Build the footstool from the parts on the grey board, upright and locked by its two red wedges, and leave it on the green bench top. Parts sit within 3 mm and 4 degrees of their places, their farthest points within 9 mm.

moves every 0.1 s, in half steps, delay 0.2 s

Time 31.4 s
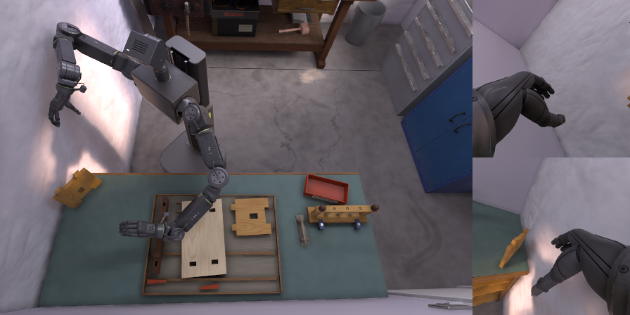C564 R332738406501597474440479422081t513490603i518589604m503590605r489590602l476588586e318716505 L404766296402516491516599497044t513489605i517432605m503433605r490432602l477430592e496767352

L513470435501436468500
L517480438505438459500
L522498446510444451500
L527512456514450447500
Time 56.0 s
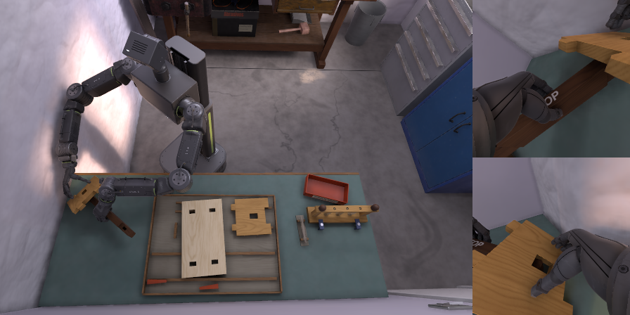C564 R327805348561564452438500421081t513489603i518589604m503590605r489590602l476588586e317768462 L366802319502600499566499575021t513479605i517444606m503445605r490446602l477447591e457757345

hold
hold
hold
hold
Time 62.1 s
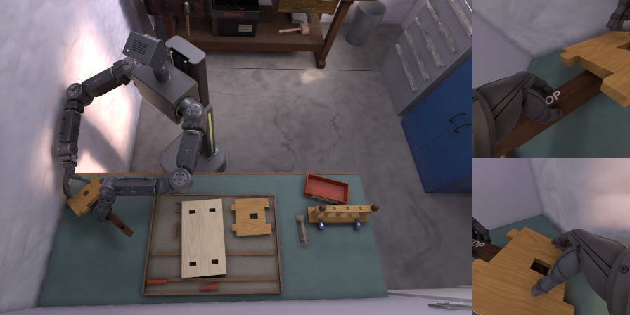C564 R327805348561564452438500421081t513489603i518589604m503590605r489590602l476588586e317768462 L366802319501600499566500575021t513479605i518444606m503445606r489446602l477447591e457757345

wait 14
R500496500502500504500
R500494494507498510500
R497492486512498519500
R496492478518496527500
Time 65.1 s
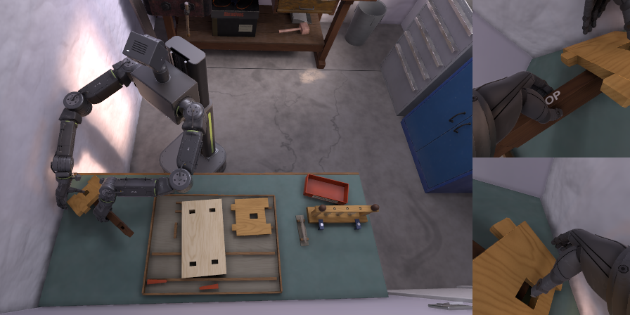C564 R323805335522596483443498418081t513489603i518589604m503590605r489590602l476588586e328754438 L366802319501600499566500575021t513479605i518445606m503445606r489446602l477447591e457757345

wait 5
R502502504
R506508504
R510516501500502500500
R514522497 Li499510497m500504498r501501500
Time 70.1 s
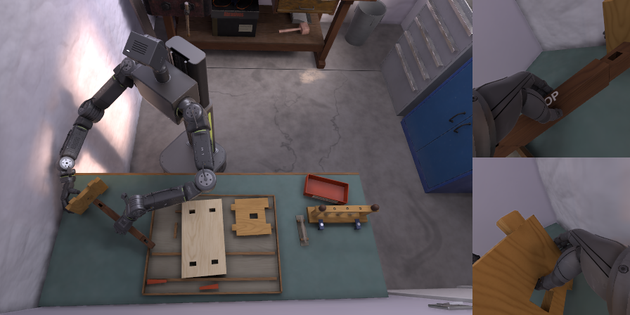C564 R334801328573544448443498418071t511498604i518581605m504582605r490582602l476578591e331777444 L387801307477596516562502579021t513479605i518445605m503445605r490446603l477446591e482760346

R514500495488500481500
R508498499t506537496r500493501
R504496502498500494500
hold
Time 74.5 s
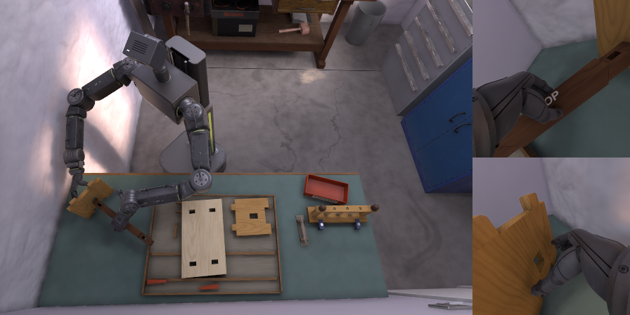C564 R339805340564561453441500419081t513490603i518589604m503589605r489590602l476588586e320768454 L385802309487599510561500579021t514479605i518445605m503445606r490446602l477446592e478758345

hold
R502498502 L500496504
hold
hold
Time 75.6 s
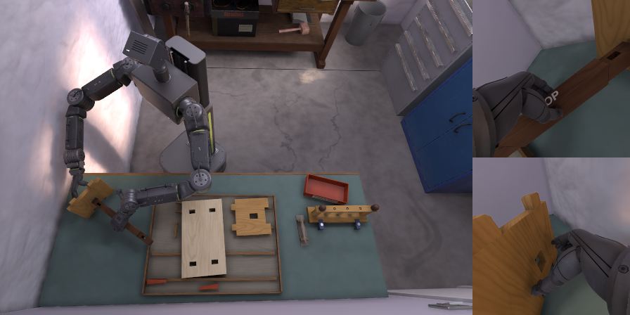C564 R339805340564561454441500419081t513490603i518589604m503589605r489590602l476588586e320767453 L384802310486599510561501579021t514479605i518445605m503445606r490446602l477446592e478758345

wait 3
Lt500484495r499501500
hold
hold
Lm500504499r500503499
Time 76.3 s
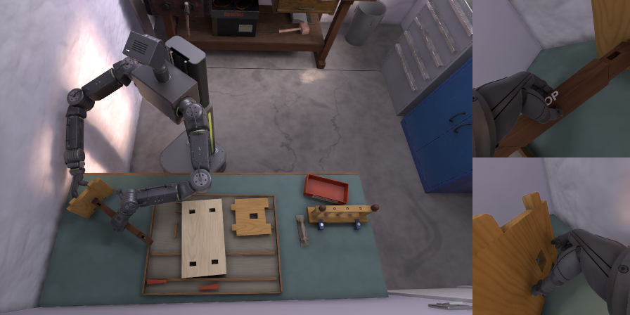C564 R340805340564561454441500419081t513490603i518589604m503589605r489590602l476588586e320767454 L384802310486599510561501579021t513479605i518445605m503445606r490446602l477446592e478758345

hold
hold
hold
hold
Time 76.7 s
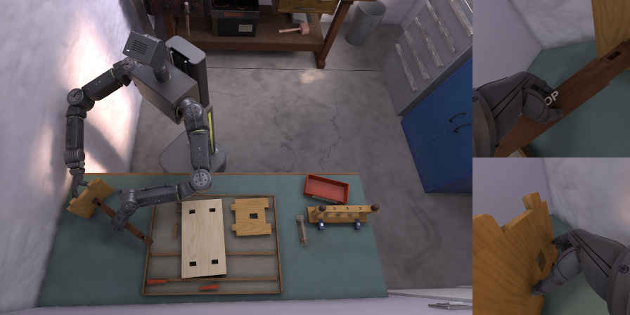C564 R340805340564561454441500419081t513490603i518589604m503589605r489590602l476588586e320767454 L384802310486599510561501579021t513479605i518445605m503445606r489446602l477446592e478758345

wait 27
R502498502 L500496504498500500500
R504498502 L498496506496500498500
R506498500 L495496510
R508500499 L489494513
L487494513
L487496513
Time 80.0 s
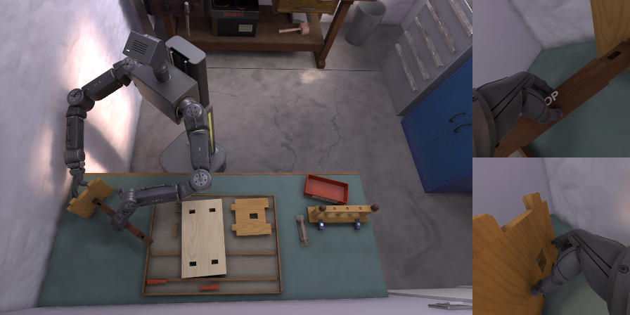C564 R340805339564561454441500419081t513490603i518589604m503589605r489590602l476588586e321767453 L384802310487599509561501579021t513479605i518445605m503445606r489446602l477446592e477758345

R502498504 L491496509
Lt499484495m501504498r501502499
L498496504
hold
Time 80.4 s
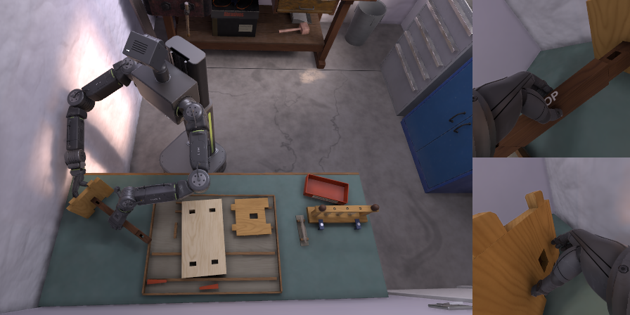C564 R341805339564561454441500419081t513490603i518589604m503589605r489590602l476588586e321768453 L382802311487599508561501579021t513479605i518445605m503445606r489446602l477446592e476759345

hold
hold
hold
L498496504
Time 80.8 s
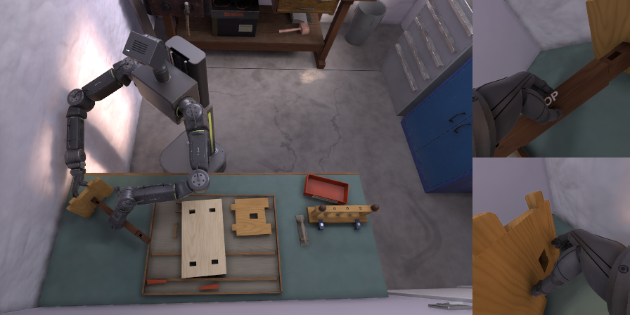C564 R341805339564561454441500419081t512490603i518589604m503589605r489590602l476588586e321768453 L381802312487599508561501579021t512479604i518445605m503445605r490446602l477446592e476759345

R500498504t501500500 L494496506t502477492i499513495m500506498l500501500
Rt501501500 L489496509500502500500t502474491i499514495m500507498
L485496513t502473490i500516494m500508497r500503499
R502498504t502502500 L479496516i500515495l500501500
Rt502503501 L473496520t503473490
Rt502504501 L470496522
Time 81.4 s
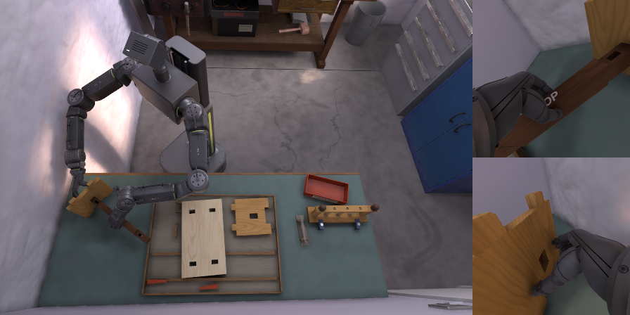C564 R340805339564561454441500419081t512490603i518589604m503589605r489590602l476588586e321767453 L380802312487599509561501579021t512478604i517445605m503445605r490446602l477447592e474759345

Ri500499500 L466496525
Rt503503501 L466496527
L466496527
Ri501498501 L466496527
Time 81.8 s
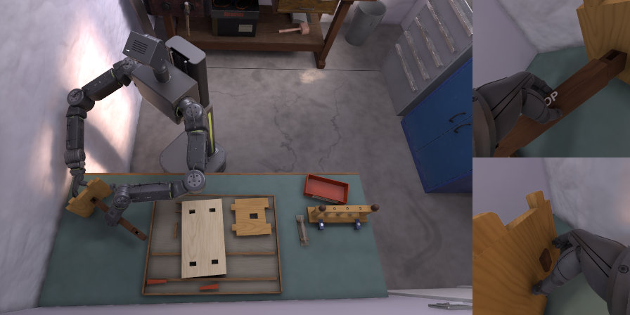C564 R340805340564561454441500419081t512492603i517590604m503589605r489590602l476588586e321767453 L376802315487599509562501579020t512478604i517445605m503446605r490446602l476447592e471759345

L468496525
L473496520
L481496516
Rt503502500 L489496511
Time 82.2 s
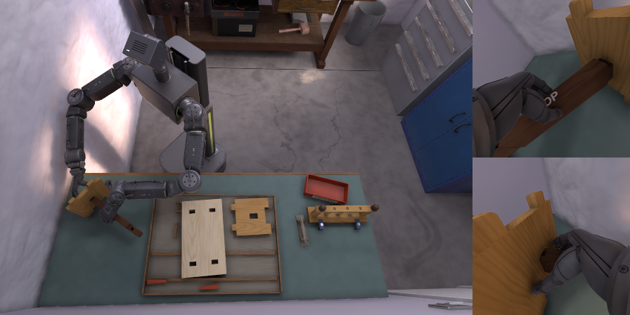C564 R340805340564561454441500419081t512492603i517590604m503589605r489590602l476588586e321767453 L370802319487599509562501579020t512478604i516445605m503446605r490446602l476447592e466760345

Ri502498501
Rt504502501
R506498500500502500500t504501500i502497501
Rt505502501
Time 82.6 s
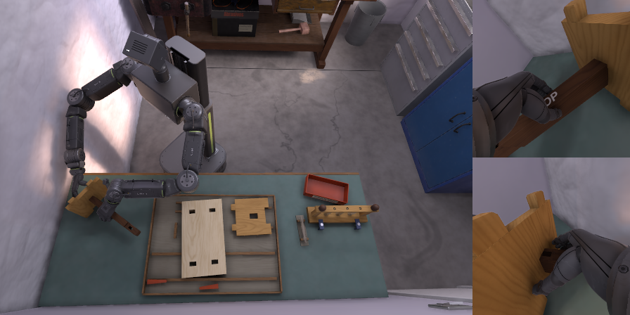C564 R340805340564561454441500419081t512492603i517590604m503589605r489590602l476588586e320767454 L368802320487599508561501579020t512478604i516445605m503446605r490446602l476447592e464760345

hold
hold
Rt506503501
hold
Rt507503501
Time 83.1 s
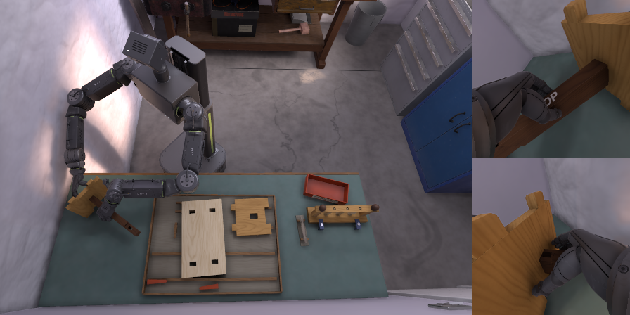C564 R340805340564562453441500419081t511490603i517589604m503589605r489590602l476588586e320767454 L368802320487599508561501579020t511478604i516445605m503446605r490446602l476447592e464760345

hold
Lt505473490r500502500l500502500
Rt508503501
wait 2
Ri502497501 Lr500504499l501503499
hold
Rt508502500i502496501
Ri501496501
Ri501495501
Rt508502501i501494502
Ri501493502 Lt506472490l500501500
Rt508502501i501493502
Rt507503500i501493502
Ri501493502
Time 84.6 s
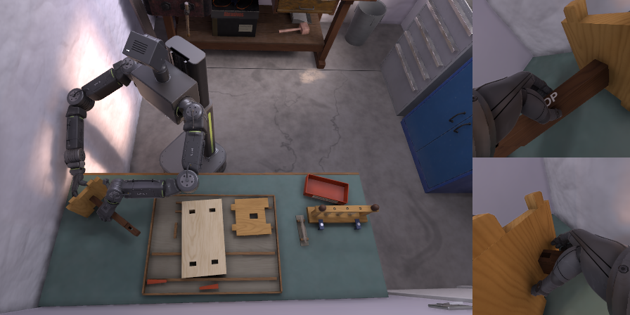C564 R340805340563562453441500419081t513490603i518586605m503589605r489590602l476588586e320767454 L368802320487599508562501579020t512479605i516446605m503446605r489446602l476447592e464760345

Ri501493502
Rt507503501
Ri501493501
Rt506503501i501494501
Rt504504501i501495501
Rt503504501
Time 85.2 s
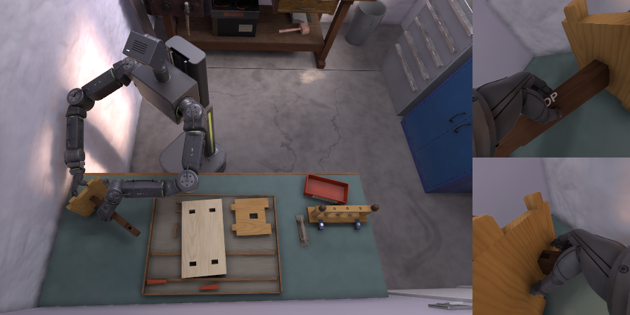C564 R339805340563561453441500420081t515490603i517584606m503589605r489590602l476588586e320767454 L368802320487599508562501579020t512479605i516446605m503446605r489446602l476447592e464760345

hold
R506500502
R502500504t503503500i502495501
R497492508t502503500 L498496504
R489480513
R483456515502500502500i501496501 L500496502
R479432518504500506500i500502500
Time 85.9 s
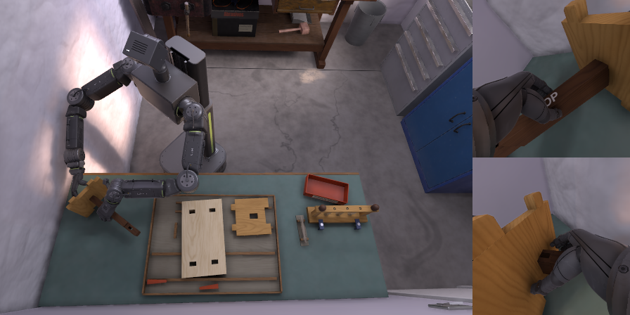C564 R339805340564561453441500419081t515492603i518582606m503589605r489590602l476588586e320767454 L368802320487599508562501579020t512479605i516446605m503446605r489446602l476447592e464760345

R483406515507500511500t498498501i499508498
R489384513511500517500t497497501i499509498e484424501 Lm501507498l501502500
R498370506518502525500i499507498e493406485 Le494492498
R506366502522502530500t498499500e502396472 L500496502
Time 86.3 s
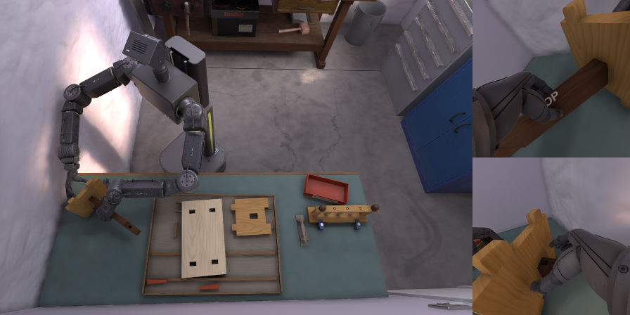C564 R336795342562564455441500419081t516493603i518582606m503589605r489590602l476588586e318762457 L368802320487599509562501579020t513479605i517445605m503446605r489447602l476448592e464760345

R510374499525502532500t499499500 L494494506t503474491i500514496
R508390499522500530500 L485494511
R506414500518500525500 L473496520
R504440502513500517500 L460496529t502475492i500513496m500506498l499501500
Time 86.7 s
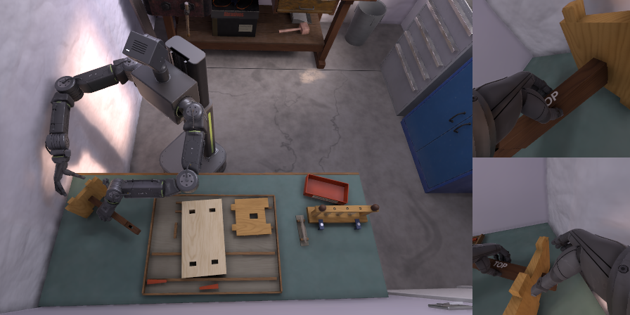C564 R335774343550578462440500420081t513490603i518589604m503589605r489590602l476588586e317746454 L367802321487599509562501579020t514479605i517445605m503446606r489447602l477449592e464760345

R502464502 L452496534t502476492
L447496538t501477493l500502500
R502492502500500502500 L449498536t501478493m500505498
L452500534502500502500t500479493i501512496r500501500l501501500
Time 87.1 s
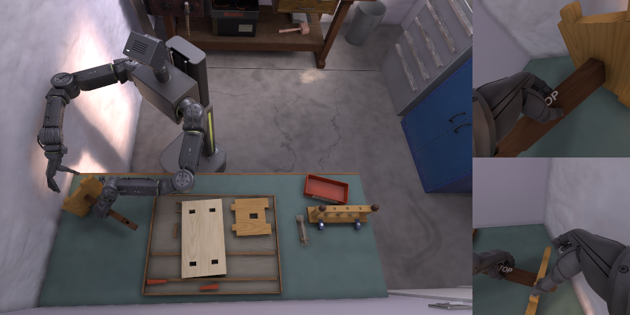C564 R336763343541586469439500420081t513490603i518589604m504589605r489590602l476588586e320736450 L362801324487599509562501579020t515478605i517445606m503446606r489448602l476449592e458760345

L468504525504500506500
L483510513507500511500t500480493
L500518504511500517500t500478493r500502499
L510522495514500521500t500477492i499513496
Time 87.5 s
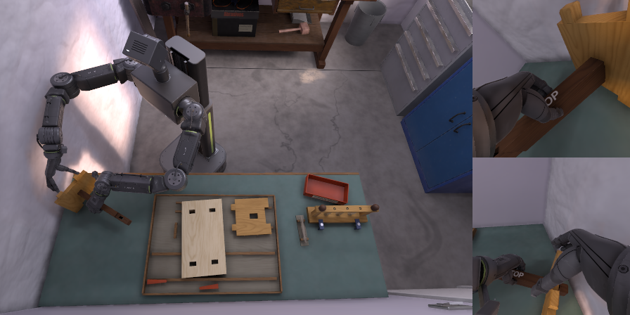C564 R336762343540587470439500420081t513489603i518589604m504589605r489590602l476588586e320736449 L353802329486599510561501579021t515478605i518445606m503446606r489447602l477450592e450761347

L515524493514500519500t500476492l499500500
L515518493511500517500e530516500
L512512495507500513500i500514496m501506498e518508499
L508506497505500508500
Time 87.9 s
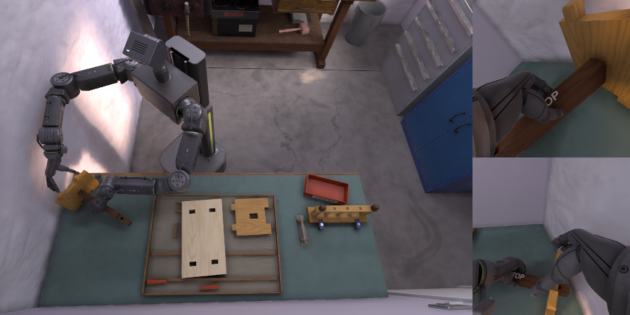C564 R336762343540587470439500420081t513489603i518589604m504589605r489590602l476588586e320736449 L354806329476596516561502579021t514479605i517445605m503446606r489448602l477450592e455765347

L504502502502500504500t500476492l501501499
L502500502502500502500i500513496
R500498504
Lt499477492
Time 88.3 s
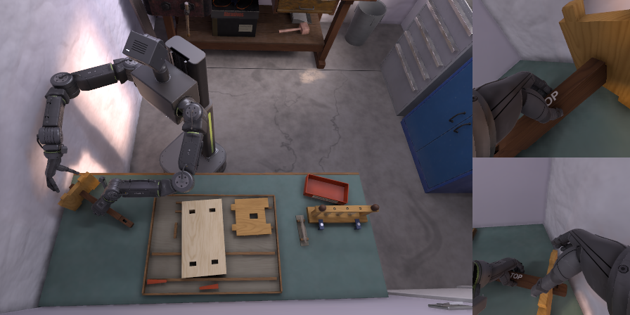C564 R336762343540587470439500420081t513489603i518589604m504589605r489590602l476588586e320736449 L355808329471594520561503579021t514479605i517445606m503446606r489447602l476449592e458766347

hold
hold
hold
hold
R500500502
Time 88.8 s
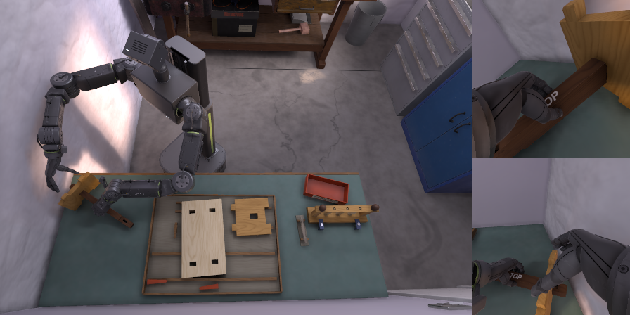C564 R336762343540587470439500420081t513489603i518589604m504589605r489590602l476588586e320736449 L355808329470593520561502579021t513479605i517445606m503446606r489447602l477449592e458767347

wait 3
L502498502t499485496i500508498m500504499r501501500l500501500
Lt500496500i500502500m500501500r500501500l500501500
Lt500501500i500499500m500499500r500499500l500499500
Lt500501500i500499500m500498500r500498500l500498500
Lt500501500i500498500m500498500r500497500l500497500
Lt500502500i500497500m500497500r500497500l500497500
Lt500505499i500494499m500493499r500492500l500492500
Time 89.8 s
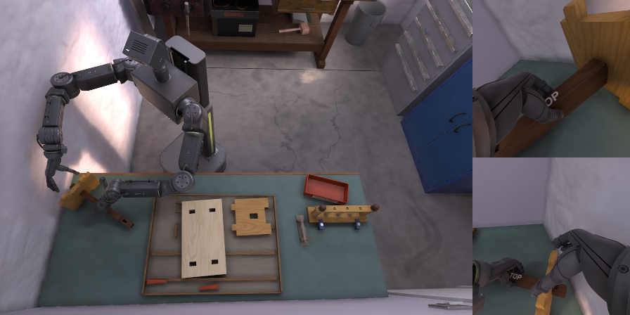C564 R336762343540587470439500420081t513489603i518589604m504589605r489590602l476588586e320736449 L355808329470593520561502579025t514481605i517443606m503444606r489446602l477448592e458767347

Lt499507499i500492499m500491499r500491500l501489500
Lt499504500r500492500l500489500
Lt499502500i500497500m500497500l500493500
hold
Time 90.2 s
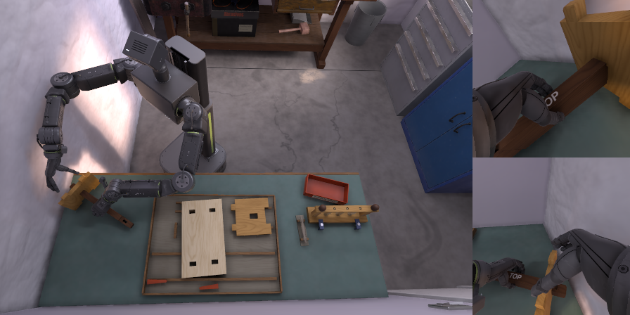C564 R336762343540587470439500420081t513489603i518589604m504589605r489590602l476588586e320736449 L355808328470593520561502579037t513487605i517436605m503437605r489437602l477438592e458767347

Lt500499499
Lt500499500
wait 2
L500490502
L502480502t500503500i500497500m500497500r500497500l500497500
L508466499496504500500t500509500i500492500m500492500r500492500l500491500
L520458496494510498500t500514500i500487500m500486500r500487500l500488498
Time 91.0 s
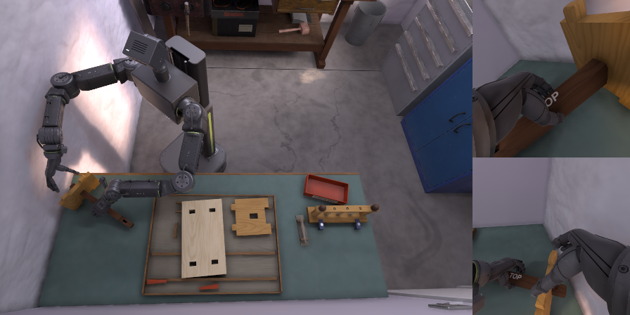C564 R336762343540587470439500420081t513489603i518589604m504589605r489590602l476588586e320736449 L355807328470593520561502579039t513486605i517435605m503435605r489434602l477433592e458767347

R502498502 L541456491488520499500t500517500i500484500m500483500r500486500l500488496
L563458483482530497500t500517498i500484499m500483500r500483500l501492496
L592470477476540498500
L614484471470548498500l499494497
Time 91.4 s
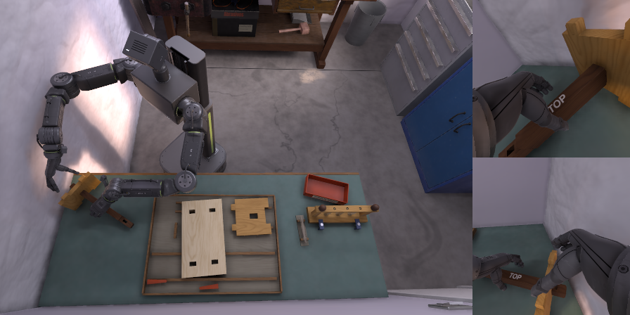C564 R336762343540586470439500420081t513489603i518589604m504589605r489590602l476588586e320736449 L359801327472594518567506574072t512503605i518418606m503418605r489420603l477421590e461764346

L634494469468550497500
L644500467466548499500l499495497
L650500468468540499500l499495497
L654502470470534500500
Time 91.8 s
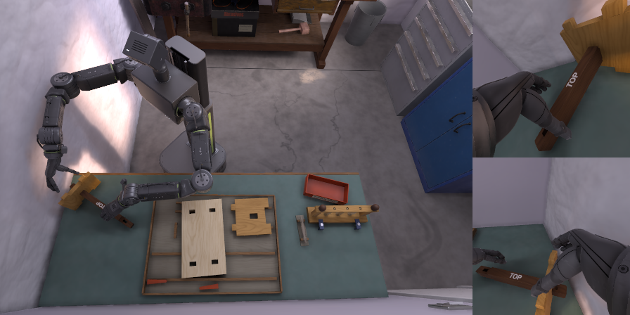C564 R336762343540587470439500420081t513489603i518589604m504589605r489590602l476588586e320736449 L378798322477597508584516552081t513511603i518411604m503410605r489410603l477416588e479760345

L654504474474526500500
L655506476476518500500
L655506478480510500500
L657506478482502499500
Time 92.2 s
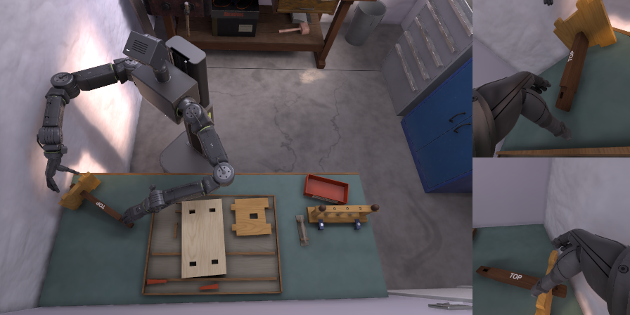C564 R336762343540587470439500420081t513489603i518589604m504589605r489590602l476588586e320736449 L404799316477597495592524531081t512511603i518411604m503410605r489410603l477415587e502756352

L657506482486496499500
L657508482488488499500
L655508486492482499500
L653508486494476498500e562458573
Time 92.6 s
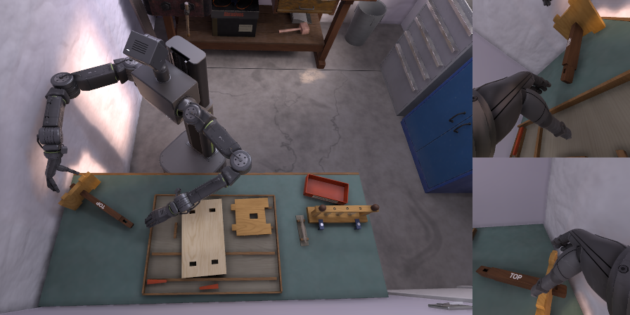C564 R336762343540587470439500420081t513489603i518589604m504589605r489590602l476588586e320736449 L430800312476596485592527528081t513511603i518411604m503410605r489410603l477414587e520749363

L654508488496470498500
L654508488498464498500
L656510492500460496500
L656510492502454494500
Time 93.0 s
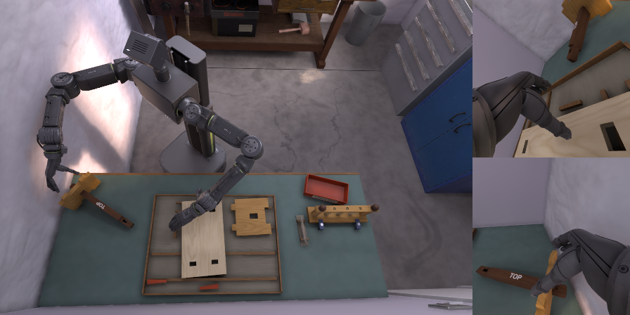C564 R336762343540587470439500420081t513489603i518589604m504589605r489590602l476588586e320736449 L456801309479595478587528540081t513511603i518411604m503410605r489410603l477414587e532741377

L654510494506448494500
L652510496508444493500
L650510498509440491500
L650510498511436489500
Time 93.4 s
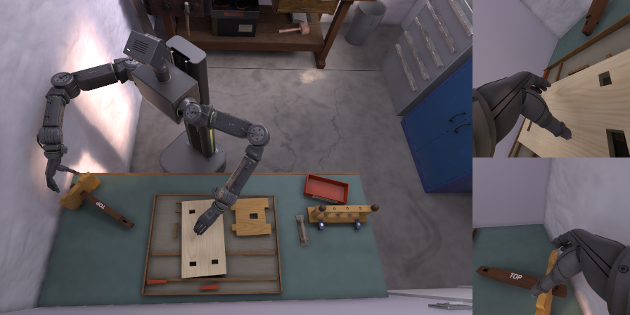C564 R336762343540587470439500420081t513489603i518589604m504589605r489590602l476588586e320736449 L483804308488596476574525563081t512511603i518411604m503410605r489410603l477414587e538736389

L646510499513434489500
L640510499513432489500
L634510498515432487500e425404436
L628510498515432487500e416422422
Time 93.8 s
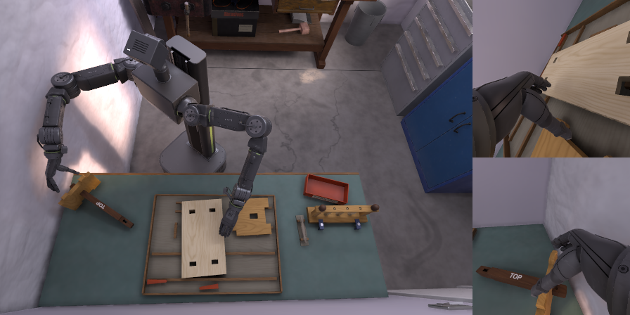C564 R336762343540587470439500420081t513489603i518589604m504589605r489590602l476588586e320736449 L509806307501598481547517587081t512511603i518411604m503410605r489410603l477413586e537723393

L614508499515438487500
L596508500513446489500
L570506501509458491500
L548504502508470493500
